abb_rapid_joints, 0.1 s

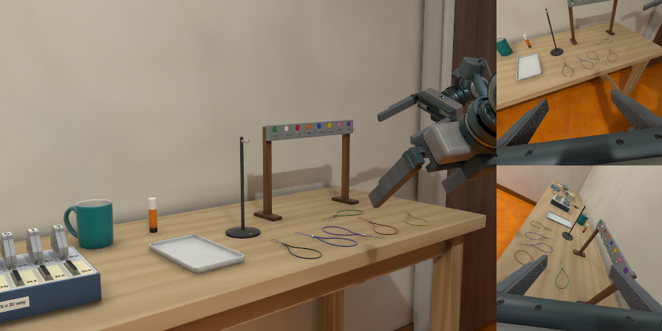R joints 49 25 -22 115 -109 75 -31, 652 -35 233, 41 82 -39, 89 -27 38, 128. L joints -35 44 84 137 -74 91 -11, 308 501 182, 72 -35 -61, -39 -92 6, 128. Torso joints 563. Camera -84 1234 345, 71 -68 -15, -69 -72 -1
T_ROB_R: MoveAbsJ [48.6,24.6,-22.5,114.7,-108.7,75.1,-31.3], vmax, fine, tool0;
T_ROB_R: g_MoveTo 128.0;
T_ROB_L: MoveAbsJ [-35.3,43.6,84.2,136.6,-74.1,90.7,-11.2], vmax, fine, tool0;
T_ROB_L: g_MoveTo 128.0;
Set_torso [562.9];

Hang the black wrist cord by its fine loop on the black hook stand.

T_ROB_L: MoveAbsJ [-33.3,49.7,74.0,137.6,-82.0,84.7,-4.8], vmax, fine, tool0;
T_ROB_L: g_MoveTo 117.0;
